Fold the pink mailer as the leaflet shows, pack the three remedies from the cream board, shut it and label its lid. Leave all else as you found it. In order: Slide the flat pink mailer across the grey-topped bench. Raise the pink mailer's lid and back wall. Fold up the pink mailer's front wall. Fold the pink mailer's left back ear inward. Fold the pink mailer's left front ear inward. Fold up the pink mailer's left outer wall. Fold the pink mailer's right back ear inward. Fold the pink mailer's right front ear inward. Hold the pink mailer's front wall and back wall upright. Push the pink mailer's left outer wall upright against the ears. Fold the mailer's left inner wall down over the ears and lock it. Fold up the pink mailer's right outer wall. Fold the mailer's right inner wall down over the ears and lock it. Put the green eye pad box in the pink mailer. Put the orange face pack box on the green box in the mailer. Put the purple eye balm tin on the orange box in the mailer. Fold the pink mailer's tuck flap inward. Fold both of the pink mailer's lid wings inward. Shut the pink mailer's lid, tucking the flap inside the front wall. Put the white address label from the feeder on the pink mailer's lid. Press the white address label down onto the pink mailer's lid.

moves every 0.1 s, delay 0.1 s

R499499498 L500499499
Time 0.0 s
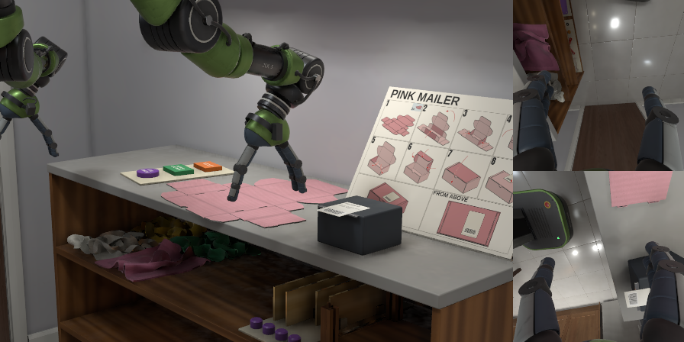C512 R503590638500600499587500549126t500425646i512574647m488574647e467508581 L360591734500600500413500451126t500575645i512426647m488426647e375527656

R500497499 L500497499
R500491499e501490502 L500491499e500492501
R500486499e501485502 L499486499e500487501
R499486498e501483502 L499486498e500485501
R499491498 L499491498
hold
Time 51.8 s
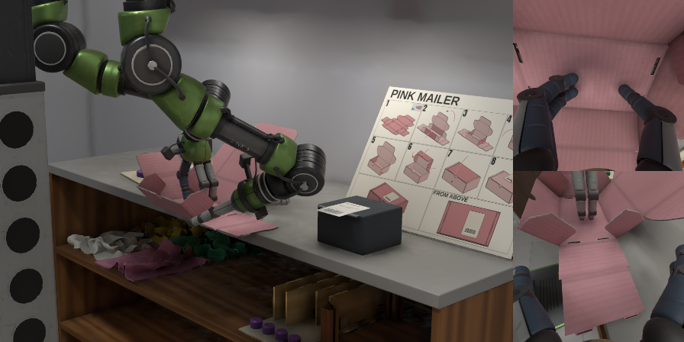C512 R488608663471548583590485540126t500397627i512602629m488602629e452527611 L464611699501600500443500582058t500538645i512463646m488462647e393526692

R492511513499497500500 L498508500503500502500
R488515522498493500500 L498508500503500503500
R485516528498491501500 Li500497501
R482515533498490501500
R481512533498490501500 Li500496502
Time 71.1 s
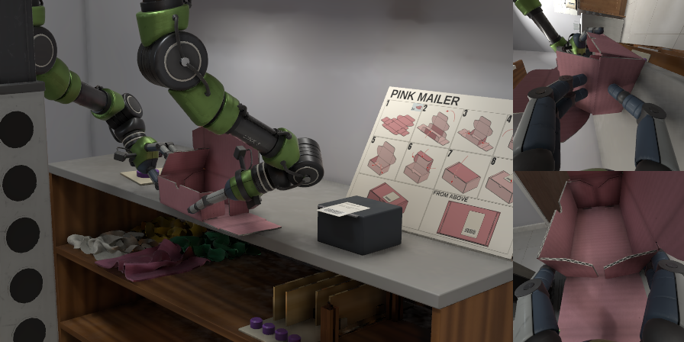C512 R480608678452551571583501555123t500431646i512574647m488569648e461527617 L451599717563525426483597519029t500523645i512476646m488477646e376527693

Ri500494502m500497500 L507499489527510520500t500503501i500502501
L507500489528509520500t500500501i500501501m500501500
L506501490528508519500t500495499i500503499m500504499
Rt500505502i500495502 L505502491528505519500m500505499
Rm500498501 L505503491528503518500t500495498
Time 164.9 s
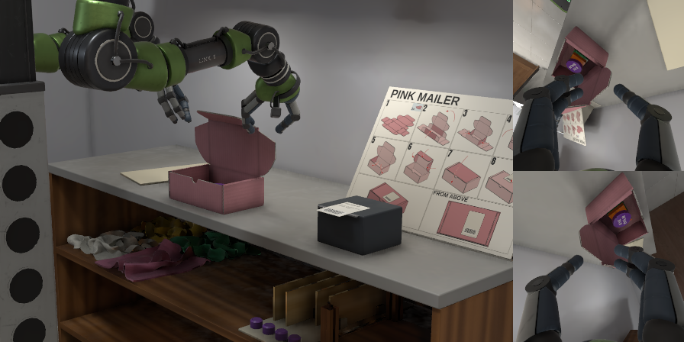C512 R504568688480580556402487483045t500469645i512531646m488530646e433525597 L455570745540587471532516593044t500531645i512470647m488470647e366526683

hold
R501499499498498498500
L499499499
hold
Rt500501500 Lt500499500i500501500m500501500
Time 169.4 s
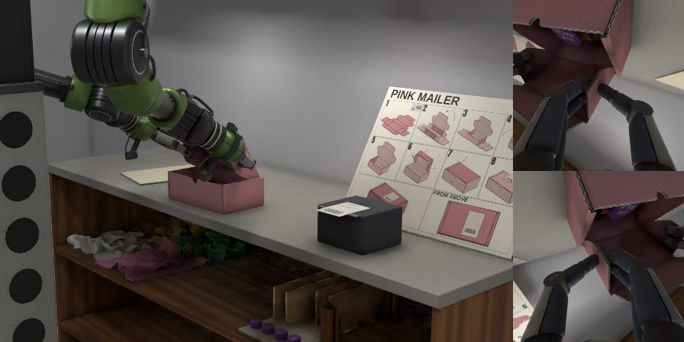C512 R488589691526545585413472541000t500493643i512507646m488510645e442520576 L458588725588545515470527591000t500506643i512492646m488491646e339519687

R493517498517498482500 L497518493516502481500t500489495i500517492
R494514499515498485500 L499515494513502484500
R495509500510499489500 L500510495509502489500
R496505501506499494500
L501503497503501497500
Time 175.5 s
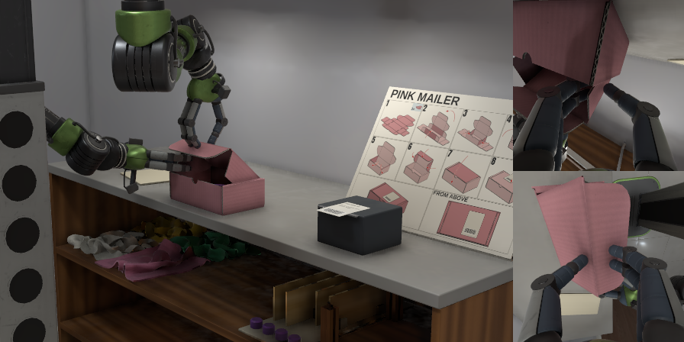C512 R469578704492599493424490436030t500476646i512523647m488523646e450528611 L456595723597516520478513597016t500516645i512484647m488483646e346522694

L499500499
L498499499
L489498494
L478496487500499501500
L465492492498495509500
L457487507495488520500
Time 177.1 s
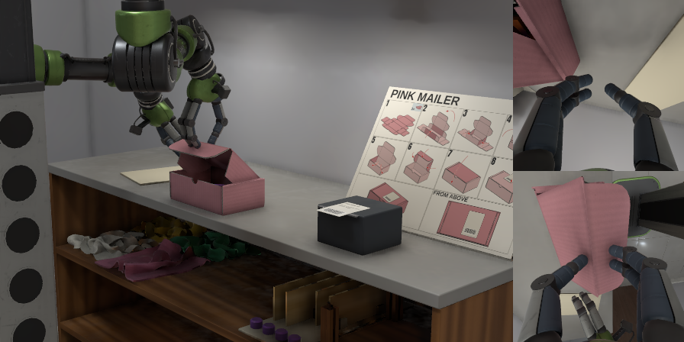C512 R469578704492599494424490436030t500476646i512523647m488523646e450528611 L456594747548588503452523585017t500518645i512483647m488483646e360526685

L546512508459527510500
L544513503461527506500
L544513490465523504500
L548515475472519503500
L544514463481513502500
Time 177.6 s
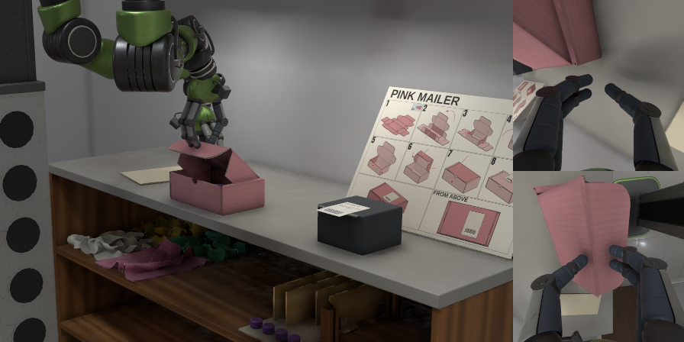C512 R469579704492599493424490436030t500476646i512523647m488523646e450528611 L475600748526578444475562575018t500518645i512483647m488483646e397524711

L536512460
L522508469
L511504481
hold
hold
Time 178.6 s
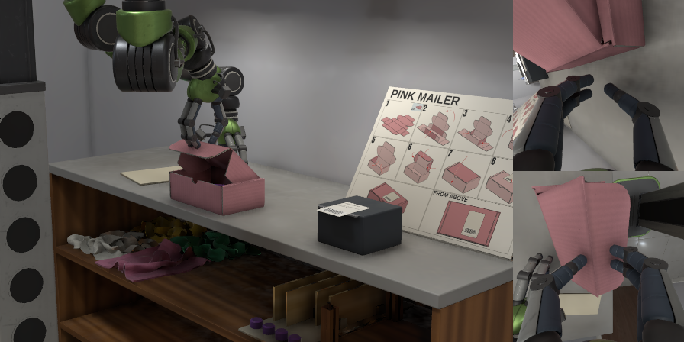C512 R469579704492599493424490436036t500473646i512525647m488526646e449528611 L487604734519571432481570568013t500515645i512486647m488485646e413517717

R499501498503500497500t500499500 L507503478500502500500t500495500i500506500m500504500
R499502498506501493500i500501500 L507503478500502500500t500495500i500506500m500504500
R499504496509501489500i500499500 L505503480t500495500i500506500m500504500
R498505495512502485500 L503502484t500495500i500505500m500505500
R498507494514502483500 L501501489m500505500
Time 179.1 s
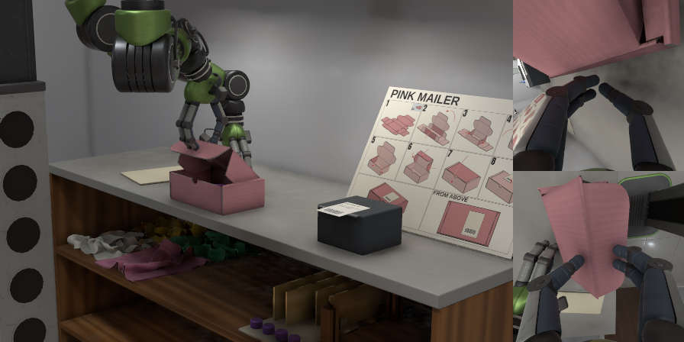C512 R469579704500600500423500436041t500470646i512529647m488528646e449527608 L490606726518571432482570569000t500508645i512494647m488490646e414517714

R499508495515502482500 Lm500505500
R501510498514501484500 Lt500496498i500504498m500502499
R503513501512500487500 Lt500491495i500508496m500506497
R505514504m500500501 Lt500485492i500512494m500510495
R506515505504500496500 Lt500488494i500510495m500508496
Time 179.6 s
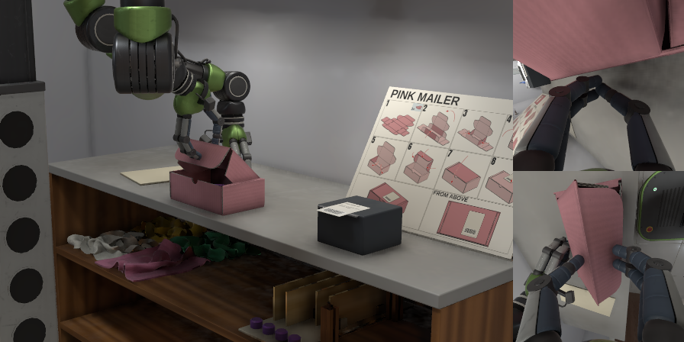C512 R470583703521596518425528440041t500470646i512528647m488528646e450527598 L490606724518571432482570569000t500504644i512497646m488495646e414518713

R505516504502500497500 Lt500496498i500504498m500502499
R502516502503500496500 Lt500500501i500501499m500499500
R498515498505500494500t500501500m500499500
R494514495507500492500 Li500502499
R493512494506500493500t500501499 Lt500499499m500501500
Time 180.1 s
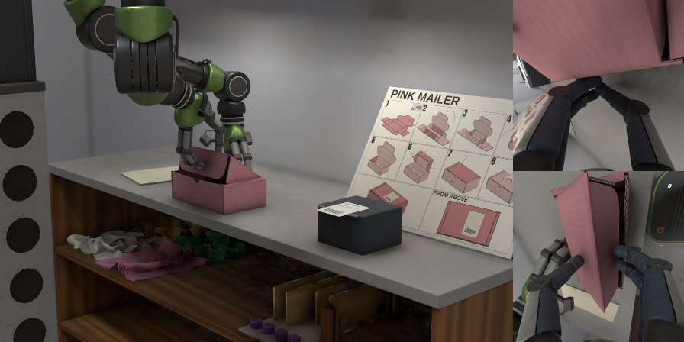C512 R471588705527594522427535442042t500470646i512529647m488529647e451527598 L490606724518571432482571569000t500504645i512496646m488494646e414518714

R493510494505500495500t500502499
Rm500498499 Li500502500
R497504497t500502499
R498502498500500499500t500506499i500497499m500496499
Rt500508499i500496499m500495499 Li500502499
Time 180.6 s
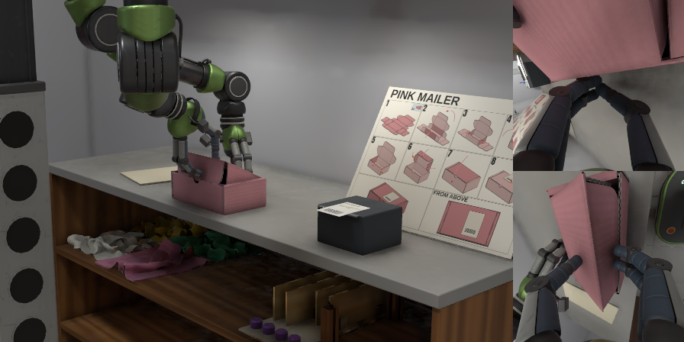C512 R469591703533590528429543444044t500468645i512528647m488528647e452526596 L490606724518571432482571569000t500504644i512496647m488495646e414518713

R499501499
Rm500496500
R499501499498501503500t500503500i500499500m500498500
R498501498494501507500t500499500i500501500m500500499
R497501498490501512500t500499500m500501500
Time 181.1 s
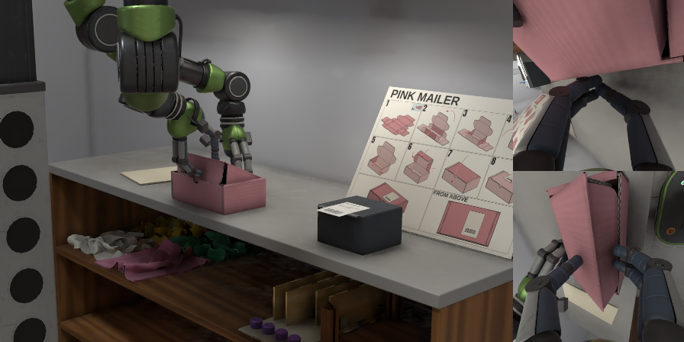C512 R469591703532591527429542444043t500468646i512528646m488528647e452526596 L490606724518571432482571569000t500504644i512496647m488495646e414518713

R496501497487500515500m500501500
R495502497486500517500
R496503497485500518500
R497504498485500518500
R498505498485500518500
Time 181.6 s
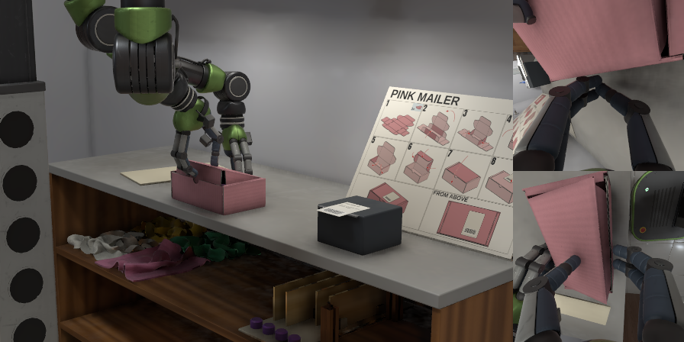C512 R467592702512599510422516439047t500465646i512528646m488528647e450527599 L490606724518571432482571569000t500504644i512496647m488495646e414518713

R498506499485500518500t500504499
R499506500485500518500 Lt500498500i500502499
R500505501487499517500
R500504500489499513500t500503500
R500503500493499509500
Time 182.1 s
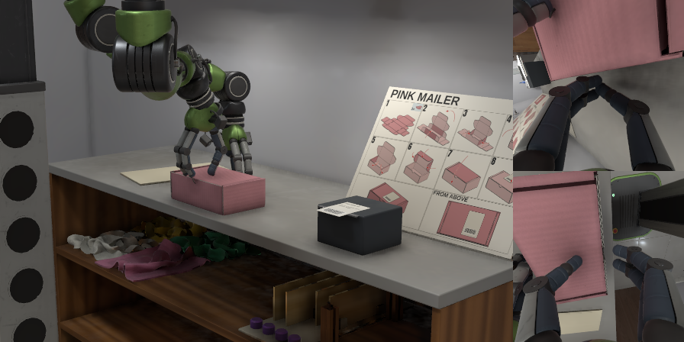C512 R467594701488599490422485439044t500468645i512528646m488528647e449527609 L490606724518571432482571569000t500504645i512496647m488495646e414518713

R500502499496500505500 Lt500499499i500501499
hold
R498503498t500500501 Li500502499
Lt500498499i500503499
Rt500499501
R498501498t500503501i500497500m500496500
R498489498t500511501i500491500m500495500 Lt500501500i500499500m500498500
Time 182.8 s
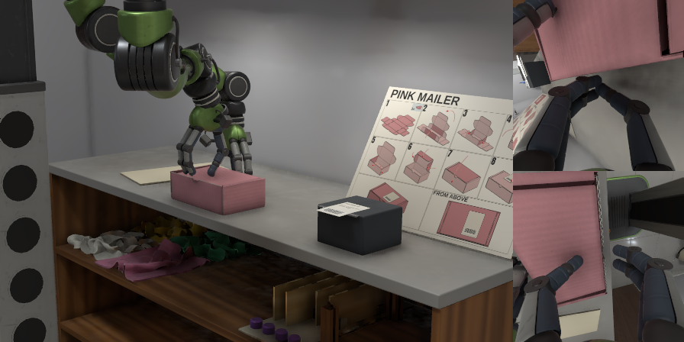C512 R467594702483598486424478439043t500469645i512528646m488528647e450527614 L490606724518571432482571569000t500504644i512496646m488495646e414518713

R500475497499502501500i500494500m500495500 Lt500508501i500493500m500494500
R512462490500509505500t500505500i500496500m500495500 Lt500511501i500489500m500491500
R526459481501518509500t500503499i500496500m500495500 Lt500511501m500492501
R540471470502528514500t500504499i500498500m500498500
R548485462503535518500t500510497i500494498m500495498 L500499500t500503500
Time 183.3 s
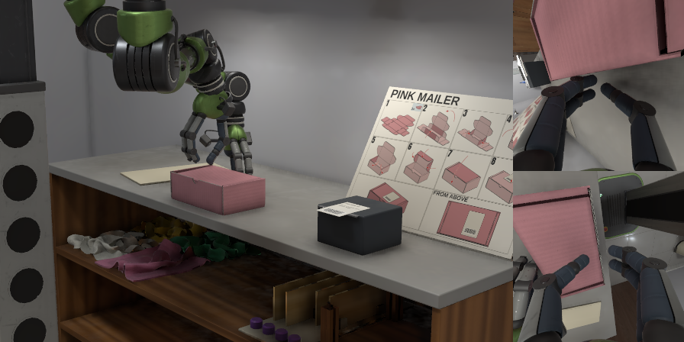C512 R470585699477597488420474445027t500478646i512522646m488522647e450528612 L490606724518571432483571569009t500513645i512488646m488488646e414518713

R550496457504539520500t500502500i500499500m500498500 L502495508m500499500
R548500456505541520500t500506498i500494499m500493499 L503489518
R544501455506542519500t500496501i500501501m500500501 L498476527
R540502455507542518500t500496501 L490466530
R536502455509542517500m500503501 L478459525499496500500
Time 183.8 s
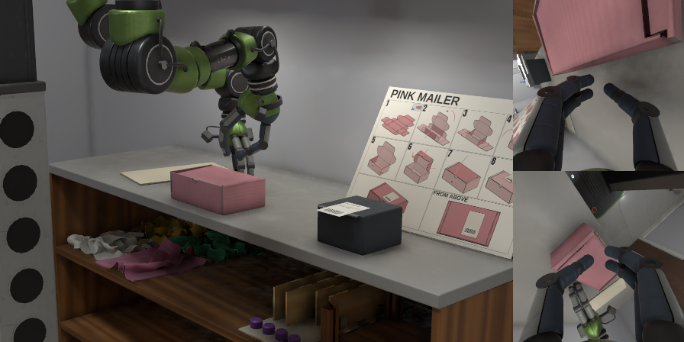C512 R488581684452587513412453489015t500485644i512516646m488516646e446527606 L491603729518571432482571569014t500516645i512485646m488485647e415517715

R532501456511542516500 L469458515498491499500
R530501456512542515500 L463464501497484498500
R528501456512542515500 L460471488496480498500
R527501455513542514500 L459478479495477498500
R526501455514542513500 L461482477494476498500
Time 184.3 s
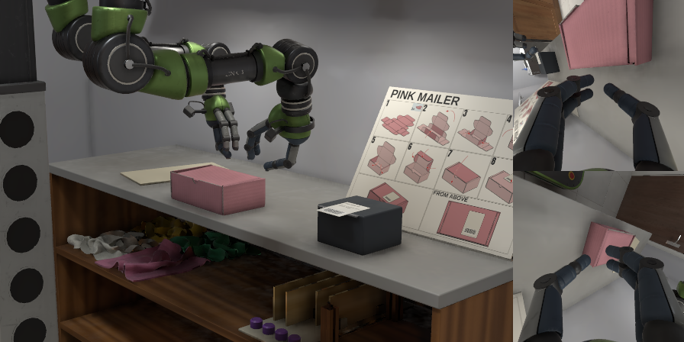C512 R502581667453570554431433527022t500480645i512519646m488519647e437527605 L481588734529569434474572564014t500516645i512485646m488485647e399523710

R524502455515542512500 L466486479495479498500
R523502455515543511500 L473489483496483498500
R521502455516543510500 L483493489
R520502453517543509500 L491496494498495499500
R519501452517542508500 L497499497499498500500
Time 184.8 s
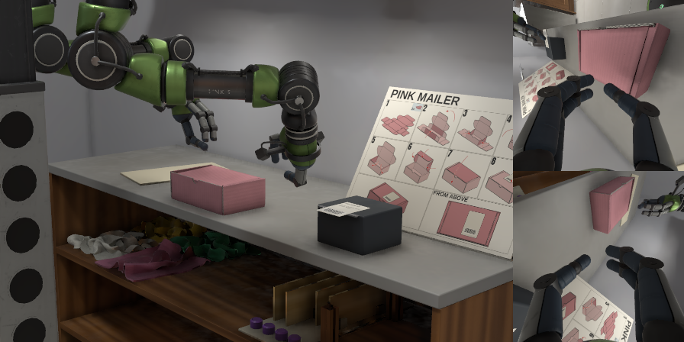C512 R513582650486548586467416542022t500480645i512519646m488519647e430525612 L468582727547565441460576551014t500516645i512485646m488485647e381527698

R517501450518542506500
R515500448518542505500
R512500446519543504500
R509497443519543502500
R506496443519542501500
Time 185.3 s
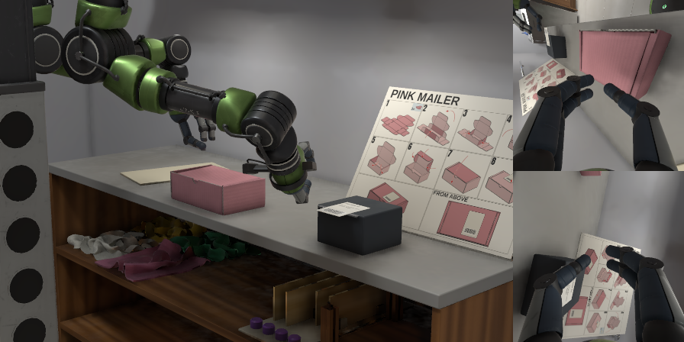C512 R521582630536526590497404529022t500480645i512519646m488519647e427524622 L468582727548564441459576550014t500516645i512485646m488485647e381527697

R504495450516536500500 L499499500
R503496461513529500500
R502497475508518500500
hold
hold
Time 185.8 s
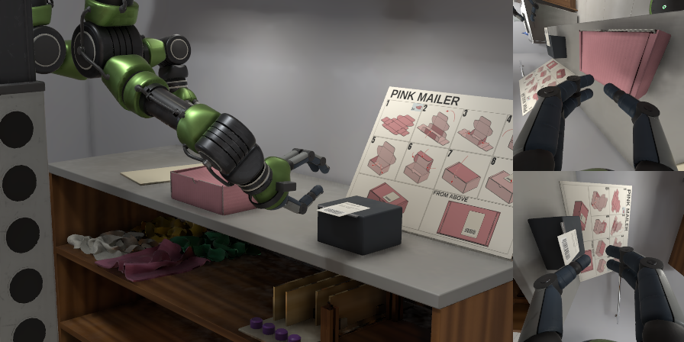C512 R524580611574509567506400507022t500480645i512519646m488519647e430523632 L468582727548564441459576550014t500516645i512485646m488485647e381527697

hold
hold
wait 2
R498508499 L499502499
R498519498500501500500 L499504499
R498532496 L498507500
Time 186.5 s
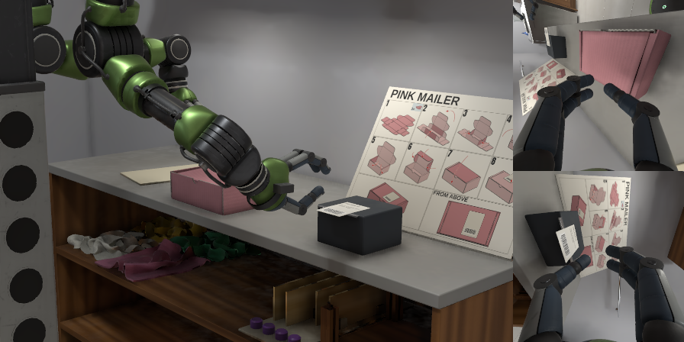C512 R524580609576509565507400505022t500480645i512519646m488519647e430523632 L468582727548564441459576550014t500516645i512485646m488485647e381527697

R498541496 L498509500
R500540497 L498509500
R501534500 L498507500500499500500
R501521501 L498504499
hold
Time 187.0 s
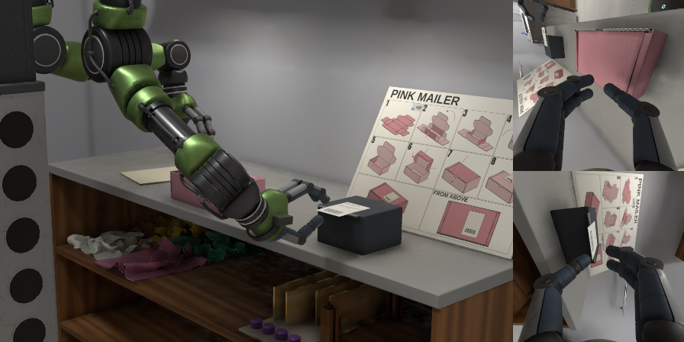C512 R524594608576508564506400505022t500480645i512519646m488519647e435525627 L467586727549564441459577550014t500516645i512485646m488485647e381527697

L499501499
R499500499 L499500500
hold
hold
hold
hold
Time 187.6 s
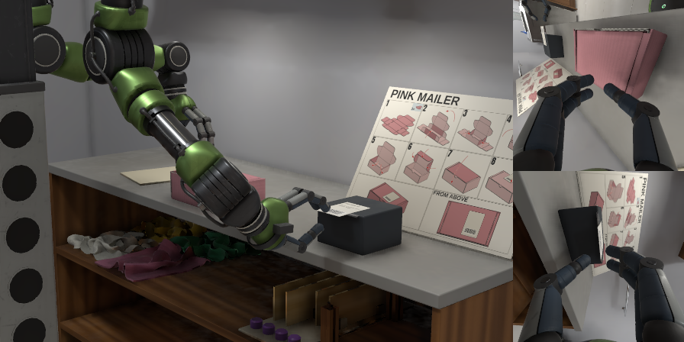C512 R525597609576509564507400505022t500480645i512519646m488519647e436525626 L467586727549564441459577549014t500516645i512485646m488485647e381527697

hold
R499499499
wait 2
R504500503t500501500i500499500m500498500
R508501507500501500500t500508497i500494498m500493497
R513501511t500502500i500499500m500498500
R514501512t500509497i500493498m500492498
R513500511t500498501i500500501m500501501
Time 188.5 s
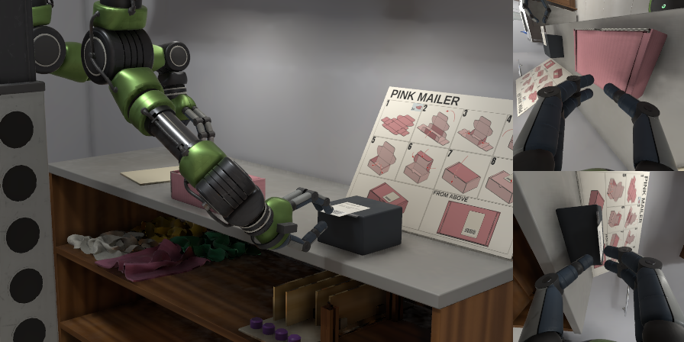C512 R527597610577509564507400505014t500484644i512516645m488515645e435525625 L467586727549564441459577550014t500516645i512485646m488485647e381527697

R510499509t500505499i500496499m500496499
R506499506t500496502i500502501m500503501
Ri500502501
hold
hold
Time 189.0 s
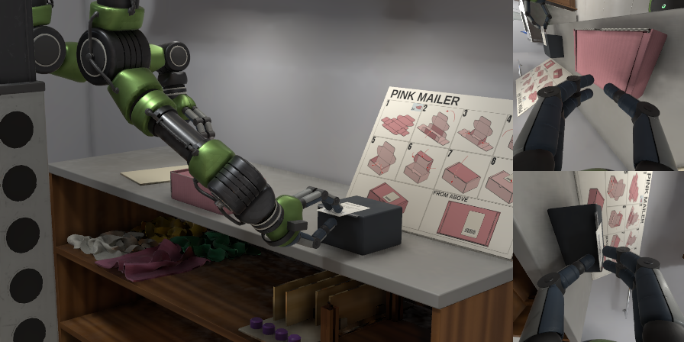C512 R531597614577509563507400505013t500485645i512515646m488514646e434525623 L467586727549564441459577550014t500516645i512485646m488485647e381527697

hold
Rt500504500i500496500m500496500
hold
Rt500504500i500495500m500496500
Rt500504500i500495500m500496500
Rt500504500i500495500m500496500
Rt500504500i500495500m500496500
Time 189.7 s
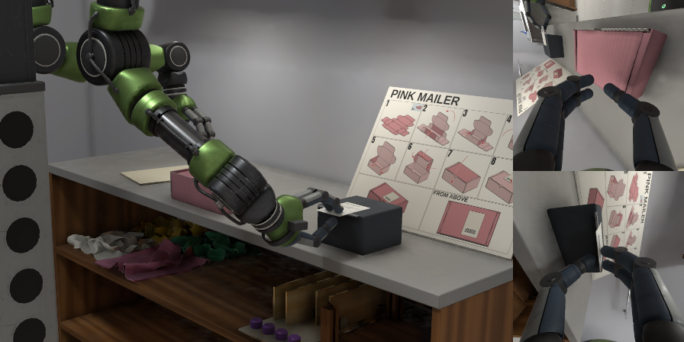C512 R531597614577509563507400505007t500487645i512511646m488511646e434525623 L467586727549564441459577550014t500516645i512485646m488485647e381527697

Rt500504500i500495500m500495500
Rt500504500i500496500m500496500
Rt500501500i500499500m500499500
Rt500503498i500497498m500498498
R498497498t500505497i500495497m500496498
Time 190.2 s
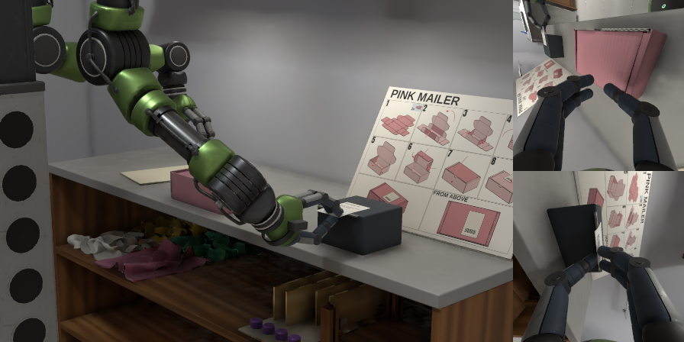C512 R531597614577509563507400505000t500491646i512507647m488507647e434525623 L467586727549564441459577550014t500516645i512485646m488485647e381527697

R494491495m500496498
R490479496500498500500t500505498i500494498m500495498
R487463503499494500500
R488458520498487501500m500498499
R492468545497478502500i500498499
